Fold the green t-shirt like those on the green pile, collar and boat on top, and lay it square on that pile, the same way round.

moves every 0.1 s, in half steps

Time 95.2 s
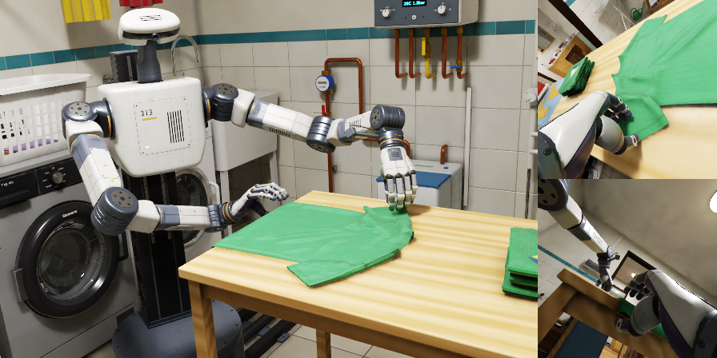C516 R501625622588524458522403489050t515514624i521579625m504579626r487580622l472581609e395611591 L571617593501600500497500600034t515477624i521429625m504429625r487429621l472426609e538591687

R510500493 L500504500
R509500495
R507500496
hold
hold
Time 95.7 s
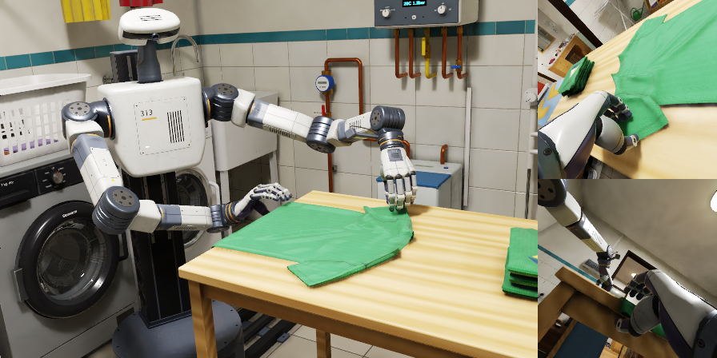C516 R503625620588524458522403489050t515514624i521579625m504579626r487580622l472581609e396611591 L571618593501600500497500600034t515477624i521429625m504429625r487429621l472426609e538592687

R500500500
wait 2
R500498500
R500496500
R500494500
R500492500
R499488501497500500500
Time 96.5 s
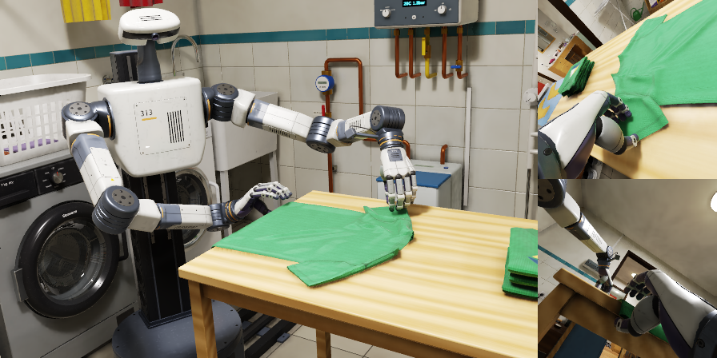C516 R503624620588525458522403489050t515514624i521579625m504579626r487580622l472581609e396610591 L571618593501600500497500600034t515477624i521429625m504429625r487429621l472426609e538592687

R499488501
R497488500
R497488500
R496488501e503492494
R496488504
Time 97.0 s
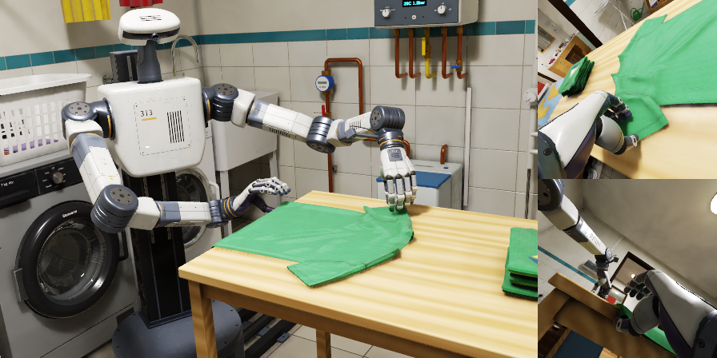C516 R502621621588524458522403490050t515514624i521579625m504579626r487580622l472581609e395609590 L571618593501600500497500600034t515477624i521429625m504429625r487429621l472426609e538592687

R494490505
R494490505
R494490503 L500500500
R496490501
R499492501
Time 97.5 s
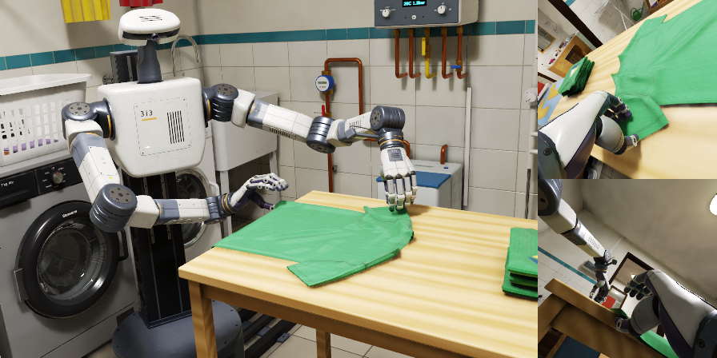C516 R501618622588524458522403490050t515514624i521579625m504579626r487580622l472581609e395608589 L571618593501600500497500600034t515477624i521429625m504429625r487429621l472426609e538592687

R500494500
hold
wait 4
R500502500t500506500i500495500m500494500r500495500l500496500
R500504500
Ri500495500m500494500r500495500l500496500
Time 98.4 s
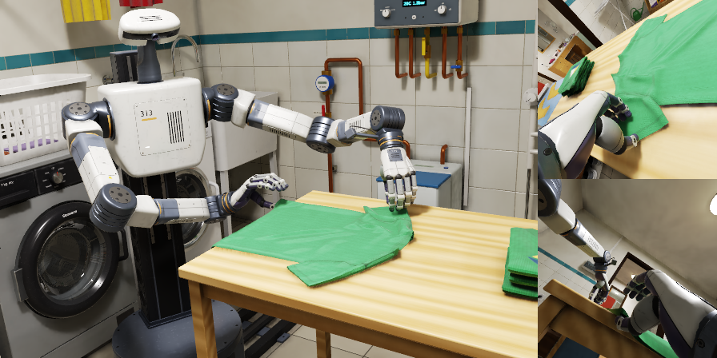C516 R501618621588524458522403490042t515518625i521575625m504574626r487576622l472578609e395608589 L571618593501600500497500600034t515477624i521429625m504429625r487429621l472426609e538592687

R500504500t500505500i500495500m500494500r500495500l500496500
R500504500t500504500i500495500m500494500r500495500l500496500
R500506500t500504500i500495500m500494500r500495500l500495500
Rt500505500i500495500m500494500r500495500l500495500
R500504503t500505500i500495500m500494500r500495500l500495500
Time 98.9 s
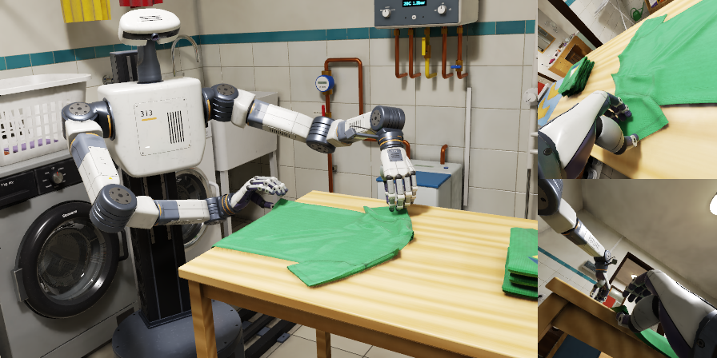C516 R501619621588524458522403490027t515524625i521568625m504565626r487568622l472571609e395609589 L571618593501600500497500600034t515477624i521429625m504429625r487429621l472426609e538592687

R500504503t500505500i500495500m500494500r500495500l500495500
R500506500t500505500i500495500m500494500r500495500l500495500
Rt500505500i500495500m500494500r500495500l501494500
R500504500t500505500i500495500m500494500r500495500l501494500
R500504500t500505500i500494500m500494499r500495500l500494500
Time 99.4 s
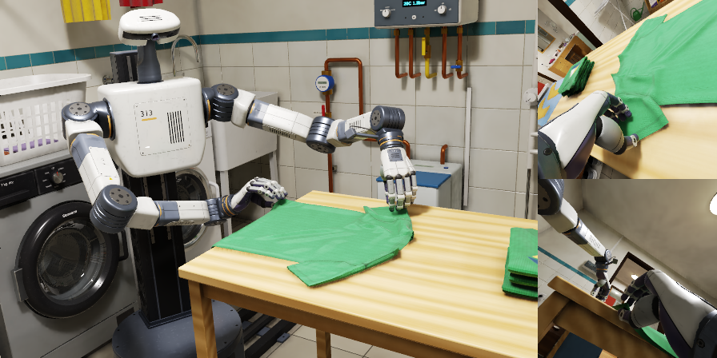C516 R501620622588524458522403490011t515532625i521560626m504556626r487560622l473563609e395609589 L571618593501600500497500600034t515477624i521429625m504429625r487429621l472426609e538592687

R500506500t500505500i500494500m500494499r500495500l500494500
Rt500506500i500494500m500494500r500495500l500494500
R500504500t500506500i500494500m500495500r500495500l500494500
R500504500501500499500t499506499i500494499r500495500l500494500
R500504500t499508499i500494498m500497499r500494500l500494500
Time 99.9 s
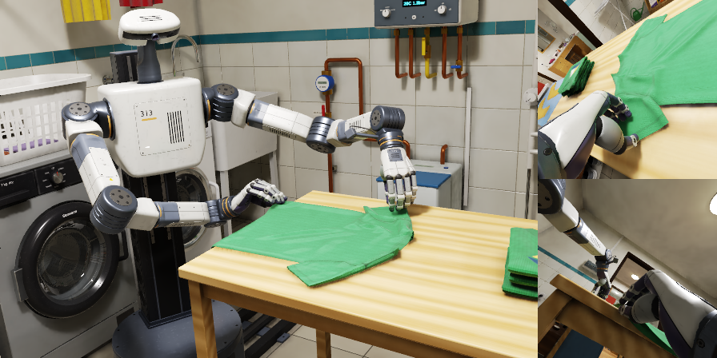C516 R501621622588524458522403490000t516538625i522551626m504550626r487553622l472553610e395610590 L571618593501600500497500600034t515477624i521429625m504429625r487429621l472426609e538592687

R500502500t499508499r500494500
Rt500510497i499496499m500496498
Rt502524490i498489496m501491496
Rt504535481i497481491m501487493
Rt505538479i497480490m501486492
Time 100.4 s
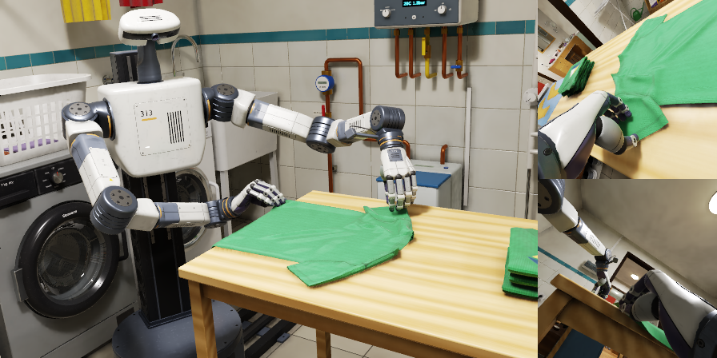C516 R501622622588524458521403490000t516542625i521548625m505551627r487547622l472549610e395610590 L571618593501600500497500600034t515477624i521429625m504429625r487429621l472426609e538592687

hold
hold
Rt504536480
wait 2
L500504500
L500506500
L500508500
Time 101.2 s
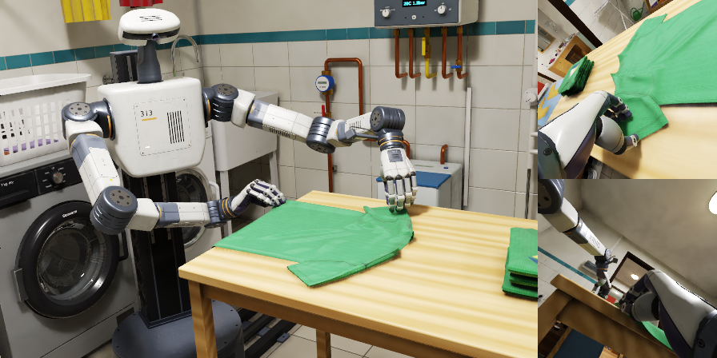C516 R501622622588524458521403490000t516542625i522549625m506551627r487547622l472549610e395610590 L571618593501600500497500600034t515477624i521429625m504429625r487429621l472426609e537592687

L500508500499500501500
L500510500
L500508500
L500506500501502501500
hold
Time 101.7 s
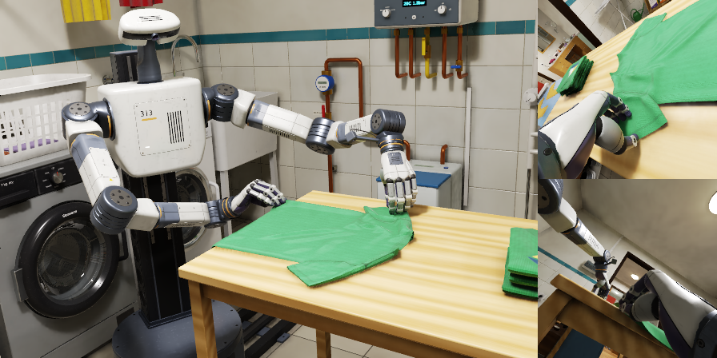C516 R501622622588524458521403490000t516542625i522549625m506551627r487547622l472549610e395610590 L571620593500600500498500600034t515477624i521429625m504429625r487429621l472426609e537593687

hold
Lt500501500
L500504500
L500506500m499500501
hold
L500506500i501500501
hold
L500508500
Lm500499500
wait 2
Lt500498500i500504500m500502500r500502500l500502500
Lt500495500i500507500m500505500r500505500l500505500
Li500507499
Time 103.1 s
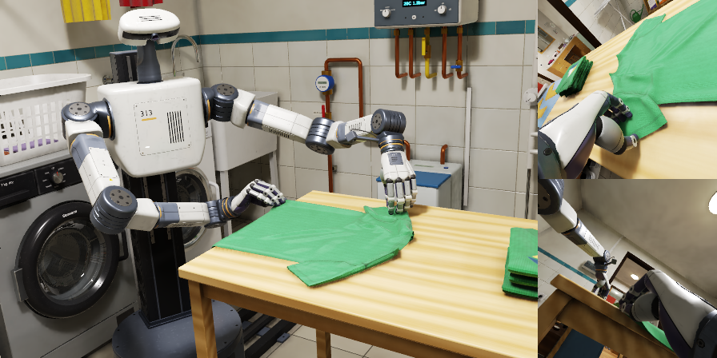C516 R501621622588524458521403490000t516542625i522549625m506551627r487547622l472549610e395610590 L571620593500600499498501600030t515476624i521432626m504431625r487431621l472429609e537593687

Lt500495500i500508499m500505500r500505500l500505500
Lt500495500i500507500m500505500r500505500l500505500
L501508501m500505500r500505500l500505500
Lt500495500i500506500m500505500r500505500l500506500
Lt500495500i500507499m500505500r500505500l500506500
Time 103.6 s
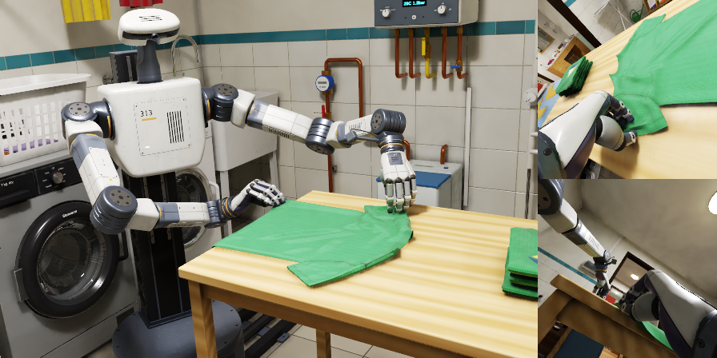C516 R501621622588524458521403490000t516542625i522549625m506551627r487547622l472549610e395610590 L571620593500600499498501600015t515470624i521441626m504439625r487439621l472437609e537593687

L501510501t500495500i500507499m500505500r500505500l500506500
Lt500495500i500506500m500505500r500505500l501506500
Lt500494500i500505500m500505500r500505500l501506500
R501502499 Lt500494500i500507499m500505500r500505500l500506500
Lt500493499m500505500r500505500l500506500
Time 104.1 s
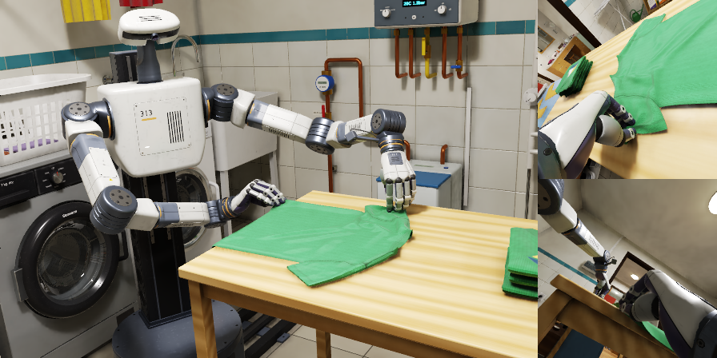C516 R501621622588524458521403490000t516542625i522549625m506551627r487547622l472549610e395610590 L571620593500600500498500600002t515465625i522448626m504447625r487447622l472447610e537593687

L503508500t500497499m500505500r500505500
Lt501494498r500505500
Lt502479493i498510496m501504497
Lt504466485i497517492m501507495
Lt505458479i497521489m501509494
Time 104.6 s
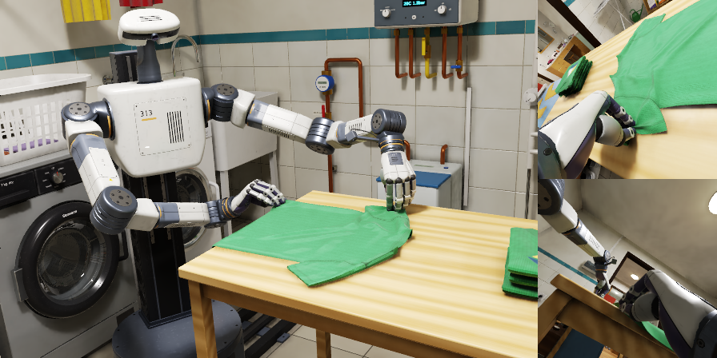C516 R501622622588524458521403490000t516542625i522549625m506551627r487547622l472549610e395610590 L571620593500600500498500600000t514464625i521451625m504450625r487453622l472451610e537593687

L501508501
Lt505461480
hold
hold
L500510500
hold
hold
L501508499
hold
hold
hold
hold
L500510500
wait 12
L501508499
R499498501506500500500 L501504499501500499500
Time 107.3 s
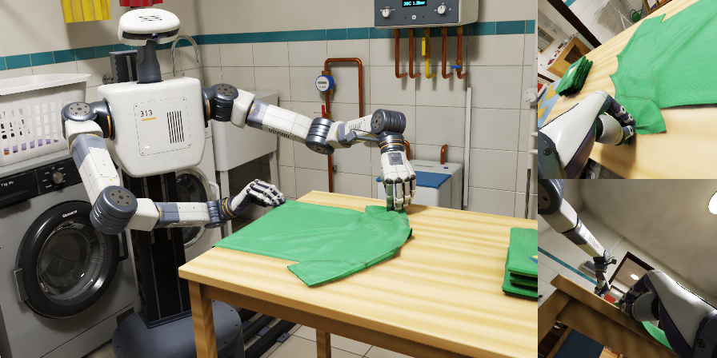C516 R501622622588524458521403490000t516542625i522549625m506551627r487547622l472549610e395610590 L571620593500600500498500600000t514462625i522450626m504449625r487453622l472451610e537593687

R496496501510500499500e500500500 L501498499
R491492502517500495500 L501490499502500496500
R490488504523500493500 L500480497503502494500
R490484504529500493500 L497470494503504492500
R490482501532498490500 L496464493503504492500
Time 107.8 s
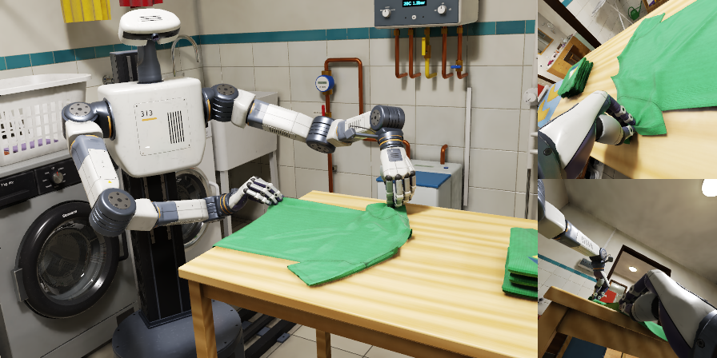C516 R499619623589527462518405474000t516542625i522549625m506551627r487547622l472549610e393612591 L571617592503600502499498600000t514461625i522449626m504449625r487453622l472451610e538591686

R492482497532498487500e491510505 L495466491503502492500
R495484494533500486500e494510505 L493468490505502493500
R496484493533500486500 L491470487506504492500
R496484493532500484500 L489470485505504493500
R495484491532498484500 L488472484505504493500
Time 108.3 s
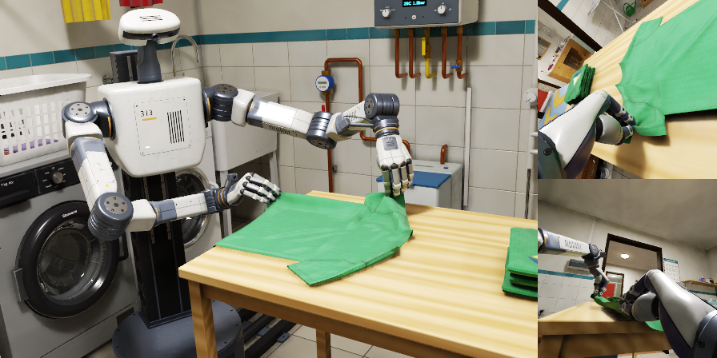C516 R497615622592525471507415449000t516542624i522549625m506551627r487547622l472549610e391615592 L569609590510599505502495600000t514461624i522449626m504449625r487453622l472451610e538587682

R493484490532498484500 L489472483503504492500
R493486490532500484500 L487474480503504492500
R492486488532500487500e491512505 L485474478505504493500
R492486488532500487500e490508504 L484476477505504493500
R491488487533498486500e490508504 L486476475505502493500
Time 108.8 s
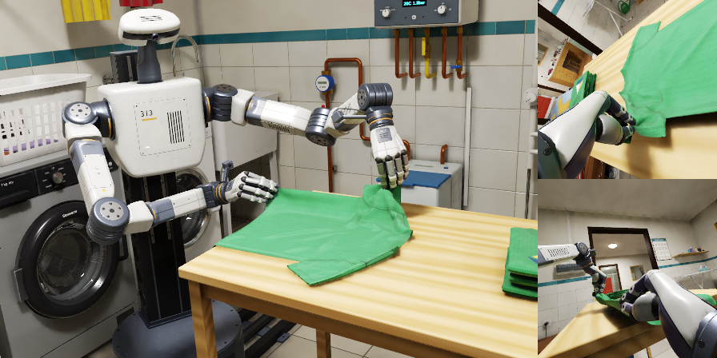C516 R496611619595520478498432427000t516543624i522549625m506551627r487547622l472549610e388619594 L566602585517598508505491599000t514461624i522449626m504449625r487453622l472451610e537583676

R492490488532498484500 L484480474503502492500
R492492488532500484500 L484482474505504493500
R491492487532500487500 L483484472506504492500
R491494487533500486500 L481486474506504492500
R491494484533498486500 L480488472503502492500
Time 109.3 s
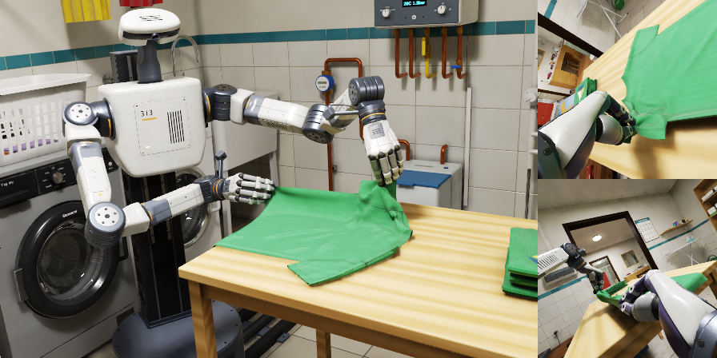C516 R494609616598513484491456411000t516543624i522550625m506551627r487547622l472549610e385623596 L562597579524596512507486599000t514461624i522449626m504449625r487453622l472451610e534579668

R491494484533498486500e486510505 L481490471505502493500
R491494484532500487500e487508504 L480490467505502493500
R489496485532500487500 L479492468505504493500
R491498487529500487500e481524518 L481494471505504493500
R492498488523498490500e478530526 L485496478503502494500
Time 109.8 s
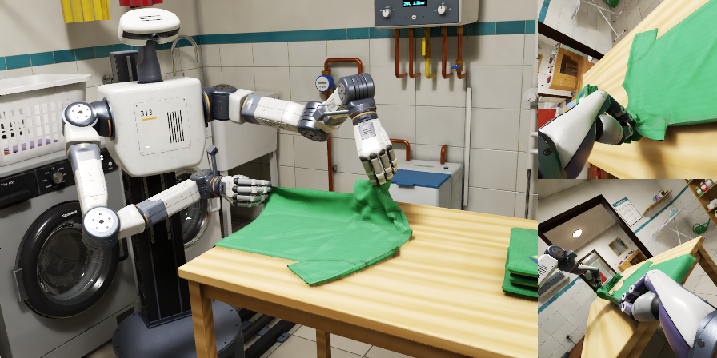C516 R491607613599506487488483402000t516543624i522550626m506551627r487547622l472549610e381626599 L558595571530594515509482598000t514461624i522449626m504449625r487453622l472451610e530575660

R495498491516500494500e482524522 L489496483502500496500
R496498496510500496500 L492498488
hold
R500502500501500499500
hold
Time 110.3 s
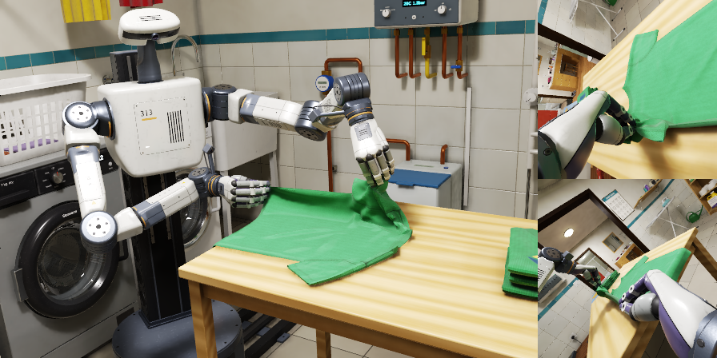C516 R491607611599503488488492401000t516543624i522550626m506551627r487547622l472549610e379629602 L556594569532594515508481598000t514461624i522449626m504449625r487453622l472451610e529574658

hold
hold
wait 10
R497500497504500499500 L497500494501502499500
R495500494510500496500 L493500490502502496500
R492500491517498492500 L488500484502502493500
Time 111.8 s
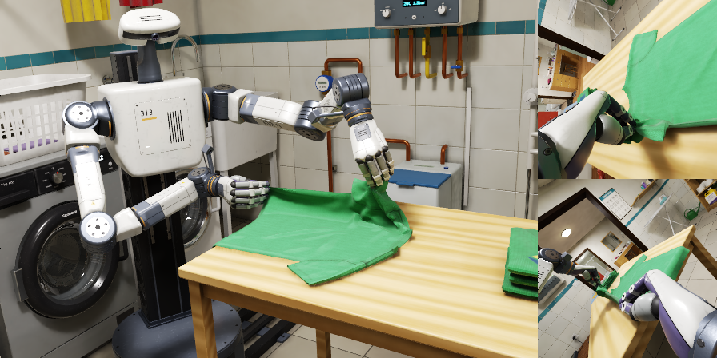C516 R490607611599502488488496401000t516543624i522550626m506551627r487547622l472549610e378630602 L556595567533593516509480598000t514461624i522449626m504449625r487453622l472451610e528574657

R492502488522498491500e484518518 L484502479503502492500
R491502487527498488500e479530533 L483504475505502490500
R489502485532498487500e475536544 L481504474506502489500
R487502485533498486500e477532546 L480504472505502487500
R487504485533500486500e478526539 L480504472505502487500
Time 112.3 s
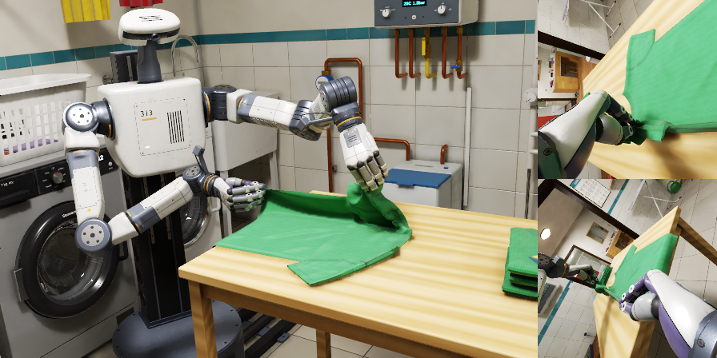C516 R487607607599494489491522403000t516544624i522550626m506551627r487547622l472549610e373636610 L551595561542589519509476597000t514461624i522449626m504449625r487453622l472451610e524572651

R489504485532500487500e484524539 L481508474505502487500
R492504485532498487500e485526546 L484508474505504487500
R491504487533498486500e486528553 L484510474505502490500
R489506488533500486500e489524553 L483510475506502492500
R492510488533500489500e491518543 L481516474505502493500
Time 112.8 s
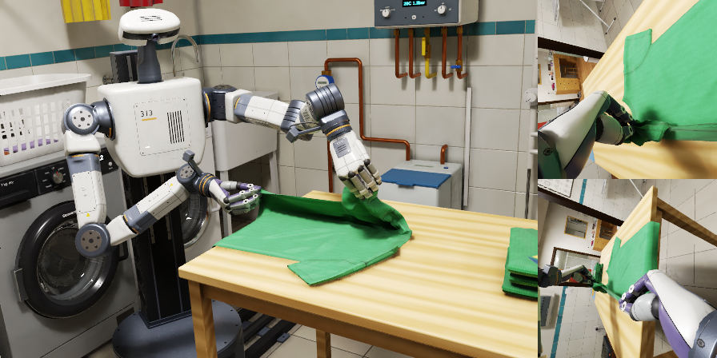C516 R485608604598485487496549413000t516544624i522550626m506551627r487547622l472549610e369643621 L547597555550584522508470595000t513460624i522449626m504449625r487453622l472451610e518571645

R492512488533498489500e492516542 L483520475503502492500
R493512490533498489500e495516551 L486524475506500492500
R493514490533498486500e497518559 L485524478506500492500
R495512491533500486500e500514559 L488522481506500492500
R493514493533500489500e501510545 L489524485503500492500
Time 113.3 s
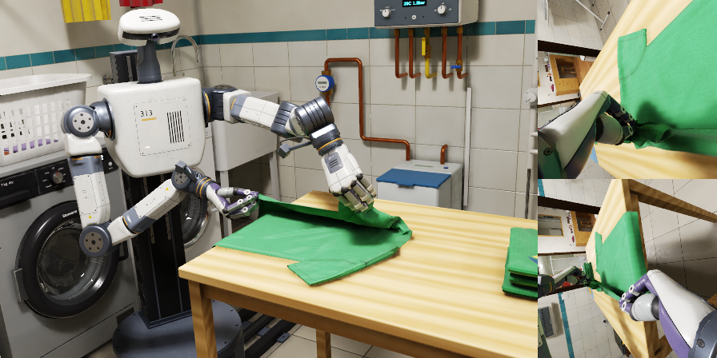C516 R483611601596479483504572431000t517544624i522551626m506551627r487547622l472549610e368647634 L544603550556579525506466594000t513460624i522449626m504449625r487453622l472451610e511571639

R496514496533498489500e502508544 L492524485503502492500
R496516496533498489500e505508547 L492526488505502493500
R497514494533500489500 L492528488507500493500
R496514496533500489500 L492528488506500492500
R497516497533498489500e502502528 L493528490506500492500
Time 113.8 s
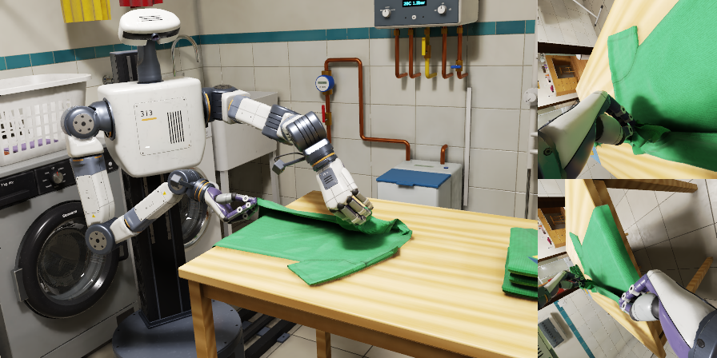C516 R482615600594475477512588454000t517545624i522551626m506550627r487547622l472549610e369648644 L542609547561574528504461592000t513460624i522449626m504449625r487453622l472451610e505571635

R497516497533498489500 L493528493505500493500
R499514499529498490500 L496526496505500493500
R500512500524500491500 L497524497503500494500
R500510500516500494500e497500500 L497516497
R500506500510500496500e494500487 L501510499501500499500
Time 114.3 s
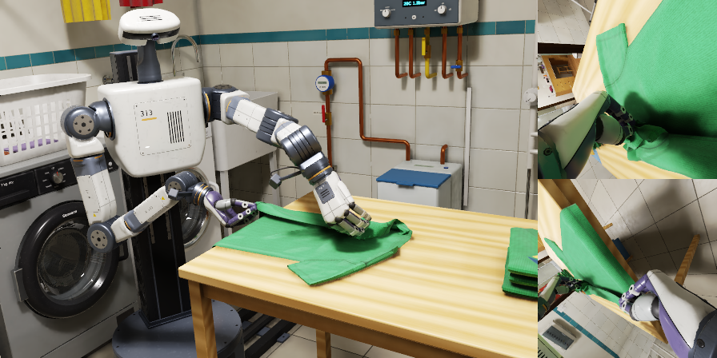C516 R482618599592473473520594473000t517545624i522551626m506550627r487547622l472549610e369648648 L541615546564571531503458591000t513460624i522449626m504449625r487453622l472451610e501573632

L501504499501500499500
hold
hold
hold
L500500500499500501500
L499502499496502504500t505475488i498514493m501504497r500495500l499496500
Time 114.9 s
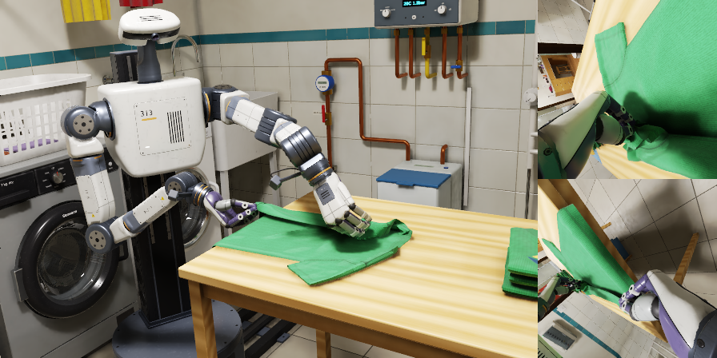C516 R482618599592473472520595475000t517545624i522551626m506550627r487547622l472549610e369648646 L542615546564570531502458591000t513460624i522449626m504449625r487453622l472451610e500573632

R500500500501500499500 L499504499494504508500t503496497i499497499m500493500r500490500l498486501
L497504497491506511500t501512500i499486500m500485500r500482500l499479501
L497502494488506514500t501516501i498485500m500487500r500487500l501485500
L493502493487508515500t500516501i498486499m500491500r501491500l502494499
L495500491485508513500t500506501i499494500m500497500r500495500l501498499
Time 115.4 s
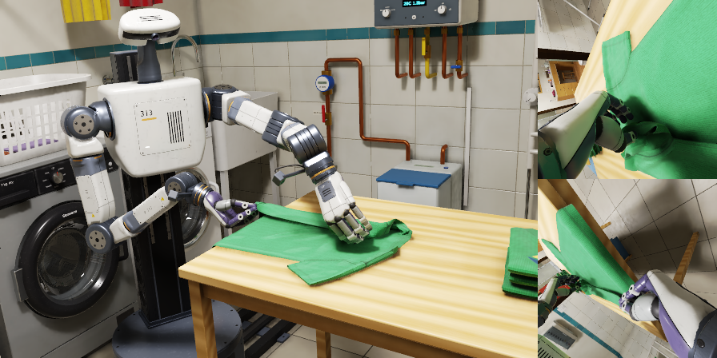C516 R482618599592472472521595475000t517545624i522551626m506550627r487547622l472549610e369648647 L541616544558578522511466594025t515473624i521434625m504433625r487435622l472431610e506576636

L491502490484510512500t500501500i499499500r500497500
L489502488484510512500i500501500
L486500488484510512500t500499500
L485500487485508513500
L485500487484508512500
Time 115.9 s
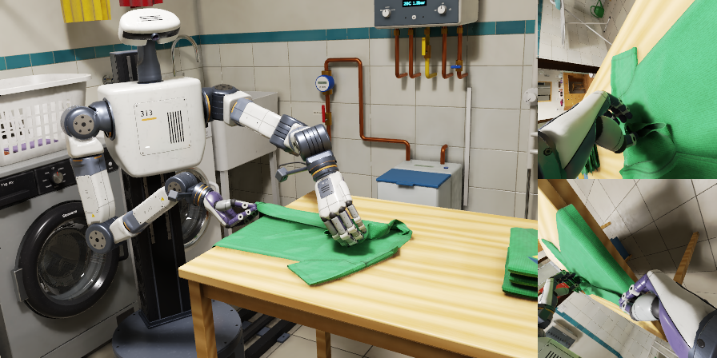C516 R482618599592472472521595475000t517545624i522551626m506550627r487547622l472549610e369648647 L537617540550586506521481596027t515474624i521432625m504432625r487432622l472430609e511580640

L485500484484508512500
L482500481484510512500
L481500482484510512500
L482498486483508511500
L486494494485506511500
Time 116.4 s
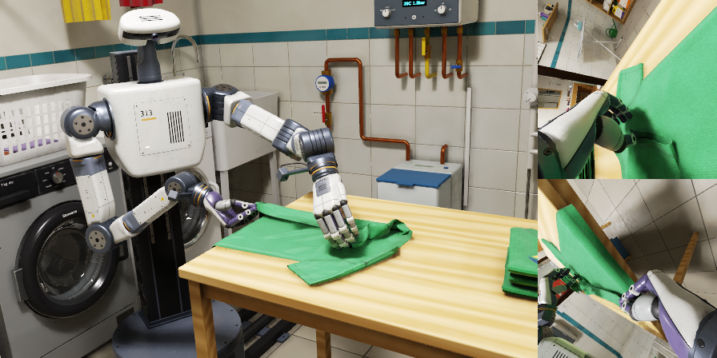C516 R482618599592472472521595475000t517545624i522551626m506550627r487547622l472549610e369648647 L532617536541590490530497595026t515474624i521432625m504432625r487432622l472430609e512585643

L492488500485504511500
L493478504490500509500
L493474507493498507500e518498516
L494468505496498504500
L496470504496500504500
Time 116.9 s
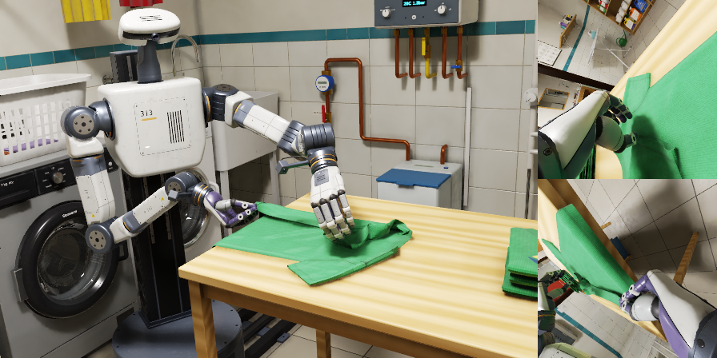C516 R482618599592472472521595475000t517545624i522551626m506550627r487547622l472549610e369648647 L530611536535592482530507595026t515474624i521432625m504432625r487432622l472430609e516586646

L497470506497498506500
L495470507497498506500
L494468505497498506500
L493470507497498506500
L495470507500496506500
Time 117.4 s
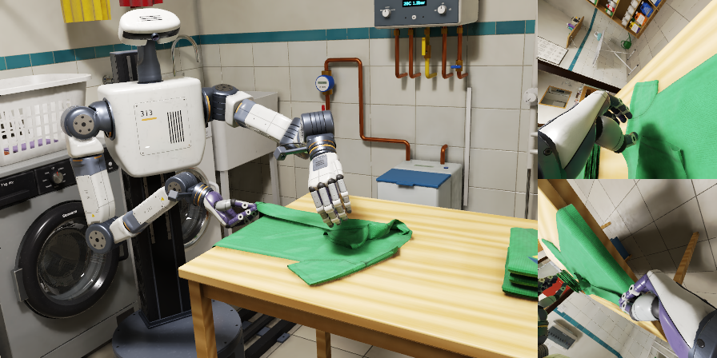C516 R482618599592472472521595475000t517545624i522551626m506550627r487547622l472549610e369648647 L529604537531593479528511595026t515474624i521432625m504432625r487432622l472430609e518584648

L497472511503494506500
L498470513503494506500
L499472514503494506500
L502474517501496507500
L502476520502496509500
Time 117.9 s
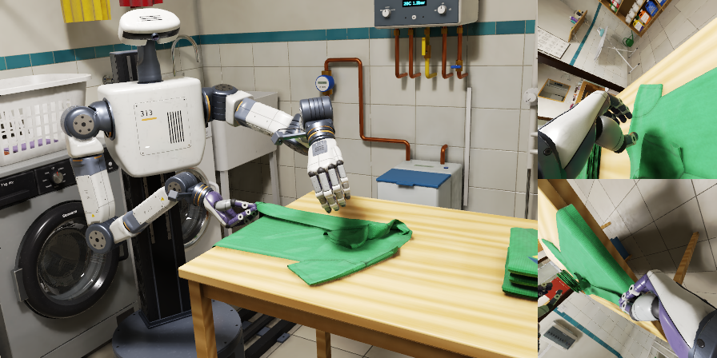C516 R482618599592472472521595475000t517545624i522551626m506550627r487547622l472549610e369648647 L528597541527595482523511597026t515474624i521432625m504432625r487432622l472430609e519582648

L503476521504496507500
L503476521503494506500
L505478520503494506500
L506480522503494506500
L507480523503496506500
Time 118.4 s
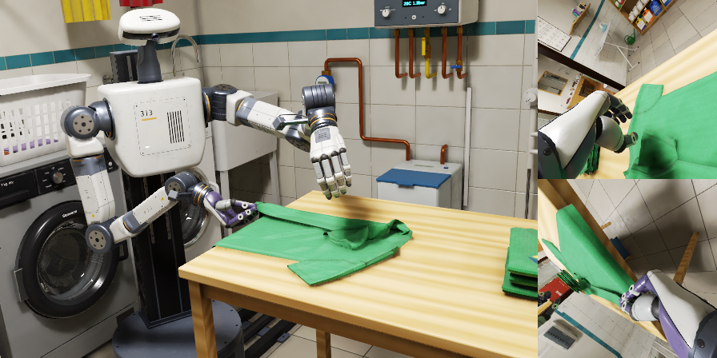C516 R482618599592472472521595475000t517545624i522551626m506550627r487547622l472549610e369648647 L529592546523596485519510598026t515474624i521432625m504432625r487432622l472430609e522580651

L507482526501496504500
L507484526503496506500
L507484526503496506500
L509484524503496506500
L510484526501496504500
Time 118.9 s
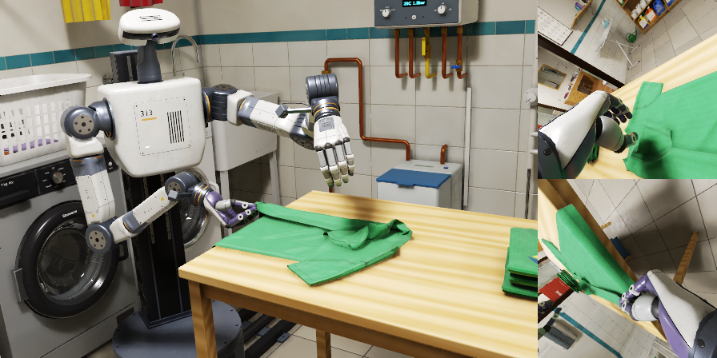C516 R482618599592472472521595475000t517545624i522551626m506550627r487547622l472549610e369648647 L531587553519598488514510599026t515474624i521432625m504432625r487432622l472430609e525579654

L510486526503496506500
L510488526503496506500
L507490523501496504500
L506492519
L504494513501498501500
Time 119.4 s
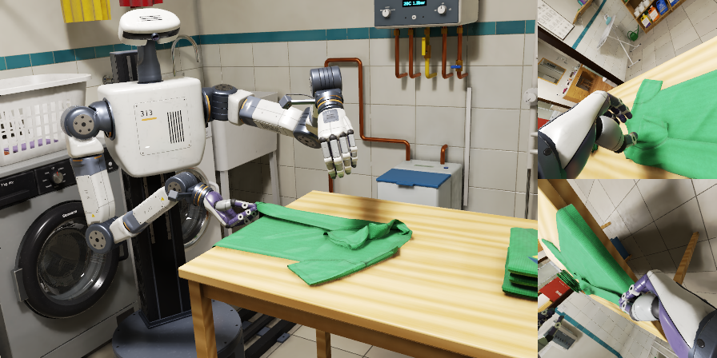C516 R482618599592472472521595475000t517545624i522551626m506550627r487547622l472549610e369648647 L533584559515598489511509599026t515474624i521432625m504432625r487432622l472430609e528579658

L502496509
L501498504
hold
hold
hold
R500504500e501500507
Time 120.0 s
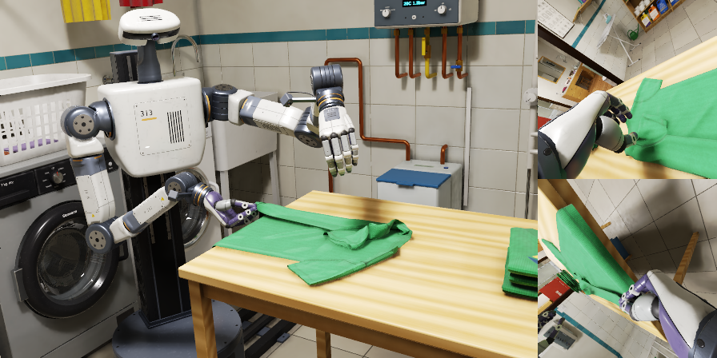C516 R482618599592472472521595475000t517545624i522551626m506550627r487547622l472549610e369648647 L533583560515598490510508599026t515474624i521432625m504432625r487432622l472430609e528579659

R496506501t502527486i497483493m499490494r500503500l500503500e501502516
R490506504t500507496i499497498m499502497r500508500l498511501e494502517
R484502509t499487500i500512501m499514500r499517500l499516500e487502515
R477500510t499481501i500513500m501512500r500513500l500517500e482500519
R473500512t499480501i499512499m500514499r501508499l503506499e480502526
